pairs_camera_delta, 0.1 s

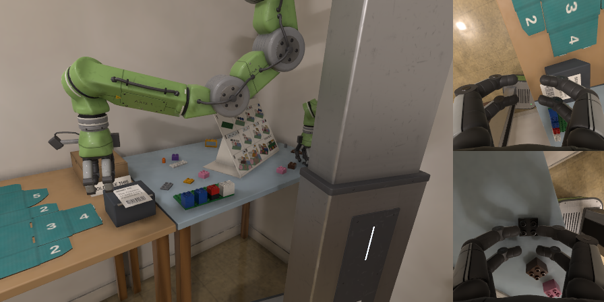R 364 58 1238, -3 94 33, 26 33 -91, 23, tips 19 -19 131, 18 19 131, -18 20 131, -18 -19 131. L -297 90 643, -3 94 34, -32 -33 89, 32, tips 18 24 131, 18 -24 130, -18 -24 130, -18 24 131. Base. Camera 467, 3 -94 -34

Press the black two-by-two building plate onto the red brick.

R: position x=+0 y=+4 z=+1 rotation rx=+0.2 ry=+0.0 rz=+0.1 grip=+1 thumb thumb_x=+0 thumb_y=+0 thumb_z=+0 index index_x=+0 index_y=+0 index_z=+0 middle middle_x=+0 middle_y=+0 middle_z=+0 ring ring_x=+0 ring_y=+0 ring_z=+0 | L: position x=+0 y=+0 z=+0 grip=+1 thumb thumb_x=+0 thumb_y=+0 thumb_z=+0 index index_x=+0 index_y=+0 index_z=+0 middle middle_x=+0 middle_y=+0 middle_z=+0 ring ring_x=+0 ring_y=+0 ring_z=+0 | base forward=+0 left=+0 turn_left=+0.0
